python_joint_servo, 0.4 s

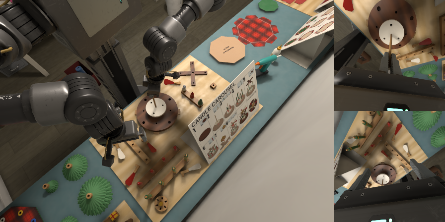R joints 117 40 -123 115 -69 12 -159, 481 -301 310, 0 0 -100, -64 -77 0, 110. L joints 91 -5 -104 99 -64 9 52, 375 -76 218, -21 -16 -96, 62 -79 0, 7. Torso joints 823. Base. Camera 712 -303 877, -31 28 -91, 77 63 -7
right.servo_j([2.036, 0.702, -2.138, 2.008, -1.196, 0.212, -2.768])
right.gripper.move(0.110)
left.servo_j([1.596, -0.079, -1.812, 1.727, -1.117, 0.153, 0.910])
left.gripper.move(0.007)
torso.move(0.823)
base.move(0.000, 0.000, 0.000)

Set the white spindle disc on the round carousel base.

left.servo_j([1.583, -0.080, -1.822, 1.718, -1.112, 0.143, 0.900])
left.gripper.move(0.000)
